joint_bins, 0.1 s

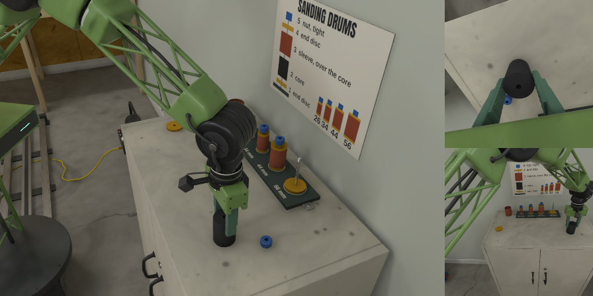R joints 16 48 78 0 54 -50, 965 -267 50, 0 0 -100, -55 83 0, 50. Torso joints 618. Base. Camera 1049 -810 656, -13 80 -59, 98 17 1

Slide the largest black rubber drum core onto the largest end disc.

128 127 127 128 129 128 105 128 128 128 128
